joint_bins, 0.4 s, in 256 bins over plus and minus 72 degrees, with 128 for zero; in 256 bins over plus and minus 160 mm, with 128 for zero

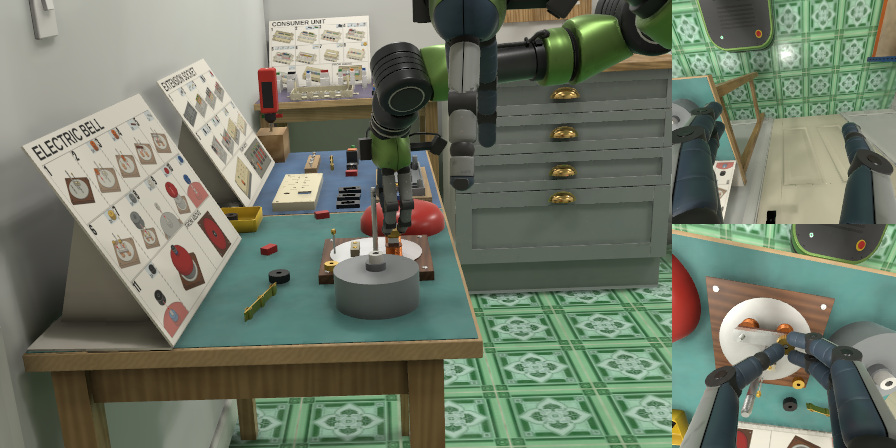R joints -10 0 86 -40 -84 -91, 471 -224 893, 0 0 -100, -25 97 0, 2, tips 0 -8 142, 12 12 145, -12 11 146. L joints 0 -4 128 -43 -110 -120, 411 290 1114, 0 0 -100, 17 98 0, 126, tips 0 75 145, 12 -74 147, -12 -74 147. Torso joints 809. Base. Camera 479 930 1255, 6 -95 -30, -100 -5 -6

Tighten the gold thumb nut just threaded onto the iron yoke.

131 140 114 140 91 181 0 128 129 127 128 127 127 128 127 127 128 128 128 128 128 128 255 128 128 128 128 128 128 128 128 128 128 128 128 128
